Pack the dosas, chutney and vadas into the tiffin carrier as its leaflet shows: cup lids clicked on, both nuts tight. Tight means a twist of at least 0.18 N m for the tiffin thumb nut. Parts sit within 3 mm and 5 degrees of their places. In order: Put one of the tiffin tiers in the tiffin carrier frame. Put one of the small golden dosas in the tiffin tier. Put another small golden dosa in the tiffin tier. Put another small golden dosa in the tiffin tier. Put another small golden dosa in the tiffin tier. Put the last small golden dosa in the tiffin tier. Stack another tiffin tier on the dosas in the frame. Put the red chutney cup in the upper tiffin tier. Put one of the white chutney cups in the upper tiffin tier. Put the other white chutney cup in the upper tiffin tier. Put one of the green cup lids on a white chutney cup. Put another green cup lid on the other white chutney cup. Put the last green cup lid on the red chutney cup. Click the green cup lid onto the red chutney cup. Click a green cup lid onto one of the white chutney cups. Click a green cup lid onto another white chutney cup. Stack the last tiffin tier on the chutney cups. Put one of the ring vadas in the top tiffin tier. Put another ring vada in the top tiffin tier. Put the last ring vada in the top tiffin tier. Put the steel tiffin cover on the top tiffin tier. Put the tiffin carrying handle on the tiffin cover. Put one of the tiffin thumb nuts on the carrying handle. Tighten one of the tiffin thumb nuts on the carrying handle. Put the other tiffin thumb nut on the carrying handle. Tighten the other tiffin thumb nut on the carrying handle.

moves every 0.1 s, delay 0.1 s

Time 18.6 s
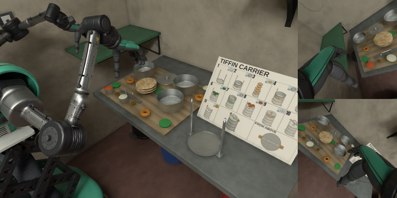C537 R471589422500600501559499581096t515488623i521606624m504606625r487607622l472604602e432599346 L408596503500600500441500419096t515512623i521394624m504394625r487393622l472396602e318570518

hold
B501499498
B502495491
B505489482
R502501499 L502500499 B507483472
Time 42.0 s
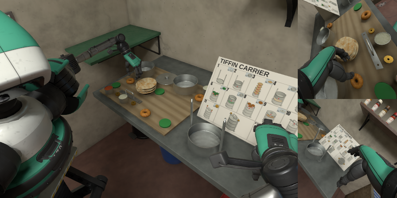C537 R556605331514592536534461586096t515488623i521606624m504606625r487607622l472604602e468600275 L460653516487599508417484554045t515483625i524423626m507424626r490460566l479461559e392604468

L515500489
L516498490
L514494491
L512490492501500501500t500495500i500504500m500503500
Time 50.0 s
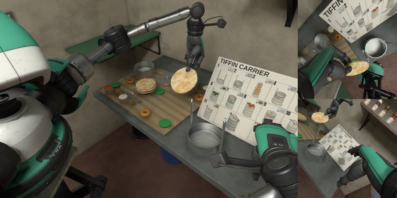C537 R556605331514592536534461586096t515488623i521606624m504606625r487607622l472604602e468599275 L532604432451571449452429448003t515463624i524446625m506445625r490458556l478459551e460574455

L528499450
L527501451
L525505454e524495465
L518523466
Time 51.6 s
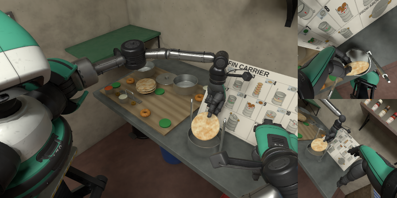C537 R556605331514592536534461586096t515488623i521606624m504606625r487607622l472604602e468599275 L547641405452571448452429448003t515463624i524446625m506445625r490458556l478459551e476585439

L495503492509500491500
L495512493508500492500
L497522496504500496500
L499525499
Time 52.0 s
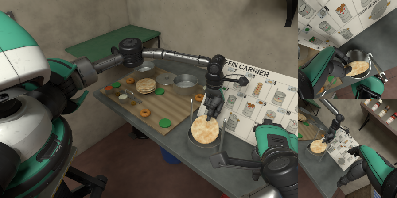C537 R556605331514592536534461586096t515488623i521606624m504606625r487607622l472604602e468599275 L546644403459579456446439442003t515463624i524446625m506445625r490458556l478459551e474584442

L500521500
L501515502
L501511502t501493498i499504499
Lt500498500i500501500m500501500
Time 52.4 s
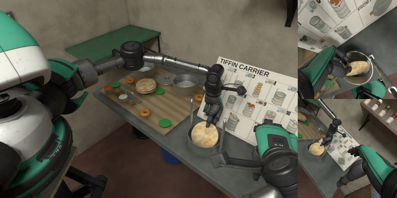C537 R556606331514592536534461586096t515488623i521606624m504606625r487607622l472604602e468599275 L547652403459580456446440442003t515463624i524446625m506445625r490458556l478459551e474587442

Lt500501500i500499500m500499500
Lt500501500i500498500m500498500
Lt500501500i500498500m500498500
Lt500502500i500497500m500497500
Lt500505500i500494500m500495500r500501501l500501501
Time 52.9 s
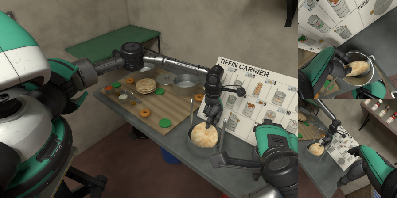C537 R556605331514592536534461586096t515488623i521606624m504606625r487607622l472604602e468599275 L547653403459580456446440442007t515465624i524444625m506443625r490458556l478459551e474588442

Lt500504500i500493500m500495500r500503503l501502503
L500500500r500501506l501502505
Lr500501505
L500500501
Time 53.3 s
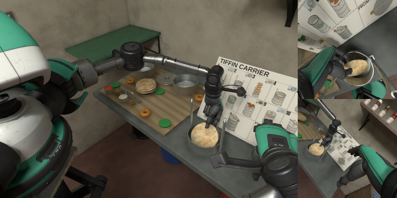C537 R556605331514592536534461586096t515488623i521606624m504606625r487607622l472604602e468599275 L547653403459580456446440442017t514469624i524437625m506437625r490460559l478461554e474588442

L503500504499500501500r500500502l500500502
L507500508497500503500r500500502
L510500510495500505500r500500502l500500502
L510498510495500505500r500500502
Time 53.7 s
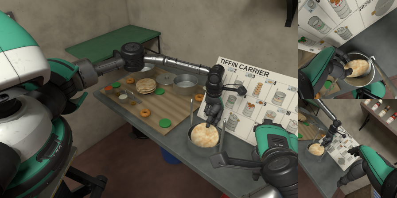C537 R556605331514592536534461586096t515488623i521606624m504606625r487607622l472604602e468599275 L548653405457578454447438443018t515469624i524437625m506437625r490460563l478461557e475588441

L507490508496500504500r500500502l501500502e507497489
L504482505497500503500e503492493
L502481502498500502500r500500501
L502486501
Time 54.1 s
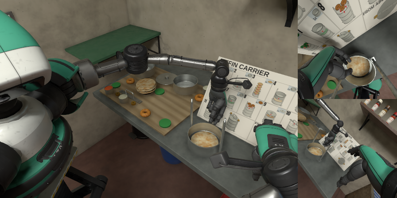C537 R556606331514592536534461586096t515488623i521606624m504606625r487607622l472604602e468600275 L551650408453572449451431447018t515469624i524437625m506437625r490460566l479461559e478588436

L501493501499500501500
hold
hold
hold
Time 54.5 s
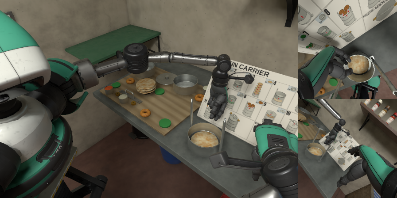C537 R556605331514592536534461586096t515488623i521606624m504606625r487607622l472604602e468599275 L551646408452571448452429448018t515469624i524437625m506437625r490460566l479461560e479587435

L499491500
L499481500
L500467500
L500456499
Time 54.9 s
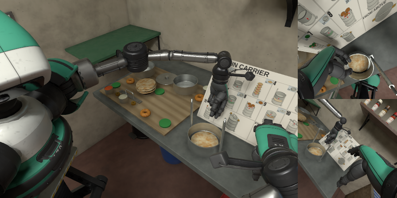C537 R556606331514592536534461586096t515488623i521606624m504606625r487607622l472604602e468599275 L551641408452571448452429448018t515469624i524437625m506437625r490460566l479461560e478586435

L499448500
L496448503500501499500t500503500i500497500m500497500
L487461516500506497500t500509500i500491500m500491500e486482518
L476476529500511495500t500513500i500488500m500487500
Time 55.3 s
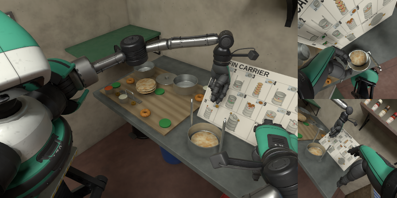C537 R556606331514592536534461586096t515488623i521606624m504606625r487607622l472604602e468599275 L550621409452571449450430449021t514471624i524435625m506435625r490460566l479461560e478579435

L468489539500514494500
L465496542500515494500i500495500
L465500542500516494500
L466502541501516493500
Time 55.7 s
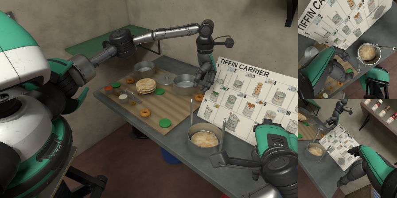C537 R556605331514592536533461586096t515488623i521606624m504606625r487607622l472604602e468599275 L537618425450576459435436459044t514482624i524424625m506424625r490460566l479461560e465577451

L466504541501516493500
L465507541500515493500
L465510541500515493500
L466512540500515493500
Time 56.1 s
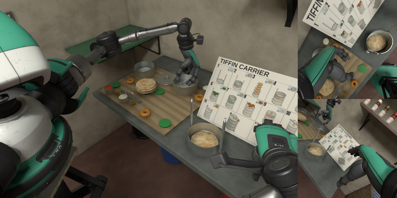C537 R556606331514592536534461586096t515488623i521606624m504606625r487607622l472604602e468599275 L523620442451582471421444475045t514483624i524424625m506424625r490460566l479461560e448581465

L467513540501516494500
L466514539501516494500
L466515539500515493500
Re500500499 L466515540500515493500e458516506
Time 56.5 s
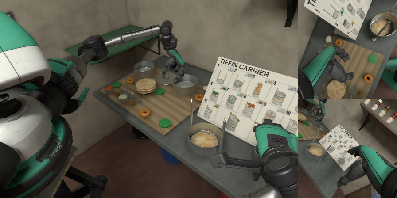C537 R556606331514592536534461586096t515488623i521606624m504606625r487607622l472604602e468599275 L509626459454587483412452493045t514483624i524424625m506424625r490460566l479461560e430587471

L466514541500515493500
L466515540500516493500
L465515540501515493500
L466515540501515493500
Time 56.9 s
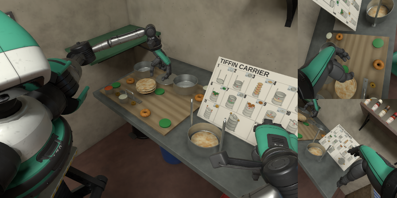C537 R556605331514592536534461586096t515488623i521606624m504606625r487607622l472604602e468599275 L496632476461592492408462512045t514483624i524424625m506424625r490460566l479461560e413593473

L466514540501515493500
L466515540501516493500e476512495
L465515540500516493500e478513494
L465515540500516493500e483510495
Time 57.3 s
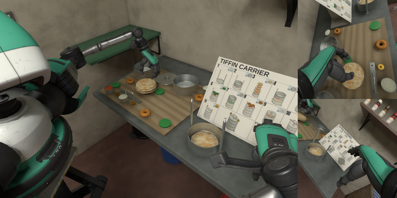C537 R556605331514592536534461586096t515488623i521606624m504606625r487607622l472604602e468599275 L482639492470595501410471532045t514483624i524424625m506424625r490460566l479461560e401597471

L465514541501515493500e487507496
L466514540501515493500e492507497
L468514538501515493500e496505498
L471513534501513494500e501504500
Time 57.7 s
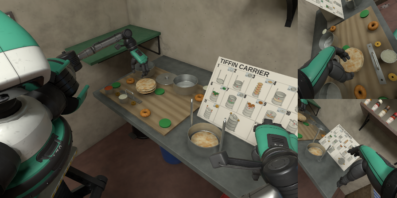C537 R556605331514592536534461586096t515488623i521606624m504606625r487607622l472604602e468599275 L468645509481598507416480550045t514483624i524424625m506424625r490460566l479461560e395601469

L478509526501510496500
L486506517501507497500
L493503508
hold
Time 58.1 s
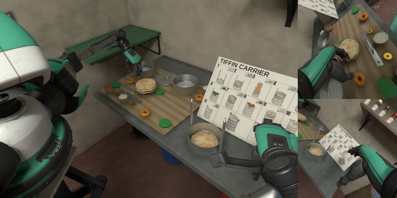C537 R556605331514592536534461586096t515488623i521606624m504606625r487607622l472604602e468599275 L460649519488599509422485561045t514483624i524424625m506424625r490460566l479461560e395602469

hold
L500499500
L500500500
L499506501
L499513502
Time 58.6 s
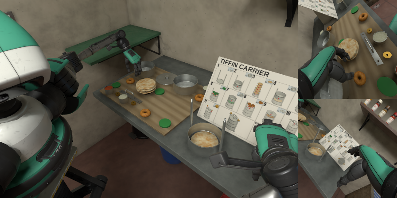C537 R556605331514592536534461586096t515488623i521606624m504606625r487607622l472604602e468599275 L460649519488599510422485560045t514483624i524424625m506424625r490460566l479461560e395602469

L499516502
L501515500
L504511496
L509505492
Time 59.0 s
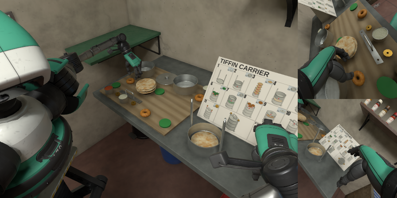C537 R556605331514592536534461586096t515488623i521606624m504606625r487607622l472604602e468599275 L460655519488599510422484560045t514483624i524424625m506424625r490460566l479461560e396603469

L513501489
L514500488
L514500489
L514499489t501497500i500503500m500502500
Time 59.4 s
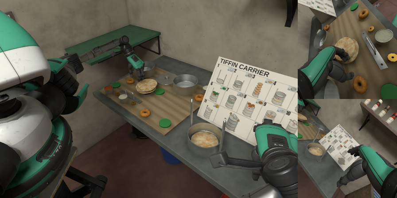C537 R556605331514592536534461586096t515488623i521606624m504606625r487607622l472604602e468599275 L464656516488599510422484560044t514483624i524424625m506424625r490460566l479461560e396603469

L513492490501500502500t501495500i500505500m500504500
L513486489503500505500i500505500m500504500
L517487485507500509500t500496500m500504500
L523493481510500512500t500496500i500502500m500501500
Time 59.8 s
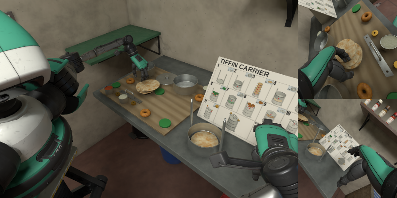C537 R556605331514592536534461586096t515488623i521606624m504606625r487607622l472604602e468599275 L470653511485598512422481560037t515479624i524429625m506427625r490460566l479461560e397602470

L527497478512500514500t501487497i499507498m500506498r500499498l500500498
L528498477512500514500t500499500i500501500m500501500r500499500l500500499e525489505
L528499477511500514500t500493498i500504499m500504499r500500499l500500499
L529500477511500514500t499506501i501497501m500499501r500501501l500500501
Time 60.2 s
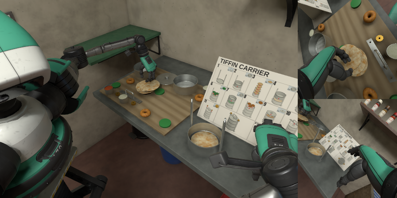C537 R556605331514592536534461586096t515488623i521606624m504606625r487607622l472604602e468599275 L479651504467591526428458555023t516470623i523434624m506432624r490459565l479461558e405596472

L530502475511501514500m500499501
L529503475511501514500r500500501
L524503480509500511500t500502501
L517502487506500507500
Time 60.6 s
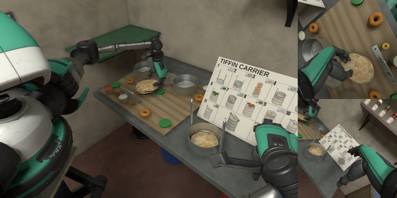C537 R556605331514592536534461586096t515488623i521606624m504606625r487607622l472604602e468599275 L491651495450577539439436548030t515476624i524431625m506431625r490460566l478461559e422591473

L508501494503500503500
L502500498
hold
L500499500500500500500
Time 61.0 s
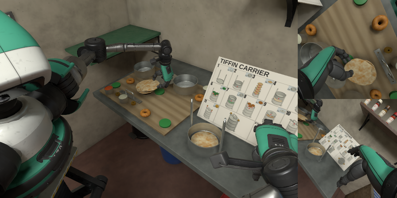C537 R556606331514592536534461586096t515488623i521606624m504606625r487607622l472604602e468599275 L495652491444571543444429544031t515476624i524431625m506430625r490460566l478461559e429589472

hold
L500501500
L500508501
L500515502
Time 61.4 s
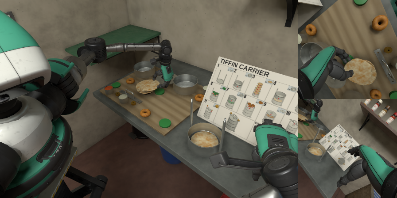C537 R556606331514592536534461586096t515488623i521606624m504606625r487607622l472604602e468599275 L495652491444571544444429544031t515476624i524431625m506430625r490460566l478461559e429589472

L500519503
L499518503
L495511504
L491503506
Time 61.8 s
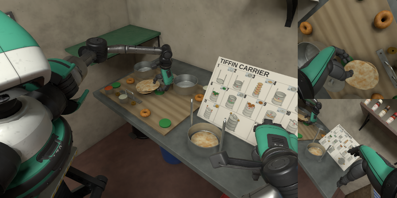C537 R556605331514592536534461586096t515488623i521606624m504606625r487607622l472604602e468599275 L495659492444571544444429543031t515476624i524431625m506430625r490460566l478461559e431590471

L491495506
L494489505
L496487504
L496489503
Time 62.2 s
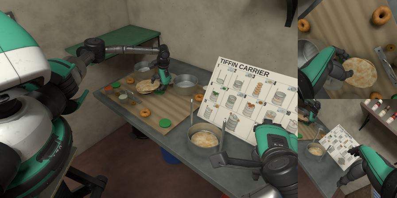C537 R556605331514592536534461586096t515488623i521606624m504606625r487607622l472604602e468599275 L492658494444571543444429544031t515476624i524431625m506430625r490460566l478461559e428590472

L497493502
hold
hold
Lt500497500i500503500m500503500
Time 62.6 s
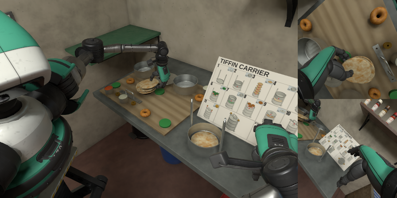C537 R556605331514592536534461586096t515488623i521606624m504606625r487607622l472604602e468599275 L491655495444571544444429544031t515476624i524431625m506430625r490460566l478461559e426590472

Lt500494500i500505500m500505500
Li500505500m500505500
Lt500495500i500506500m500505500
Lt500496500i500506500m500505500
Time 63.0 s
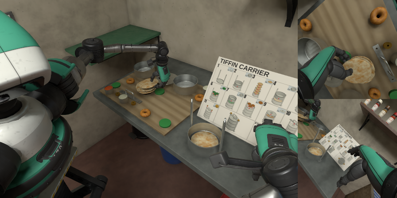C537 R556605331514592536534461586096t515488623i521606624m504606625r487607622l472604602e468599275 L491655495444571544444429544021t515471624i524435626m506435625r490460566l478461559e426590472

Lt500496500i499506500m500505500
Lt500495500i499506500m500505500
Lt500495500i500506500m500505500
Lt500495500i500506500m500505500
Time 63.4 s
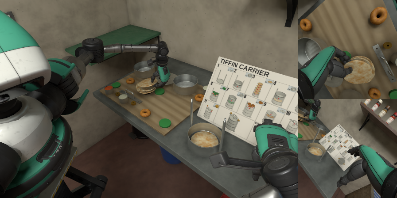C537 R556605331514592536534461586096t515488623i521606624m504606625r487607622l472604602e468599275 L491655495444571544444429544009t515466625i524442626m506441626r490460566l478461559e426590472

Lt500498499i500502499m500501499
Lt501493497i499503498m500502498r500500499
Lt501488496i499505498m500503498r500500497l501500498
L499498500t501487496i499506498m500505498
